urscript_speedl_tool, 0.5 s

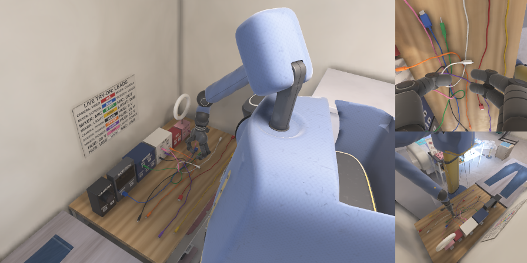R 36 1134 1236, -10 99 -9, 72 1 -70, 35, tips 0 -30 159, 15 28 160, -15 28 160. Base. Camera 1234, 3 61 79, 100 -4 0

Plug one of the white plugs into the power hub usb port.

speedl(in_tool([0.009, 0.010, 0.024, -0.09, 0.04, -0.71]), a=5)
rq_move(196)
set_thumb([0.000, 0.000, 0.000])
set_index([0.000, 0.000, 0.000])
set_middle([0.000, 0.000, 0.000])
set_base([0.000, 0.000, 0.000])
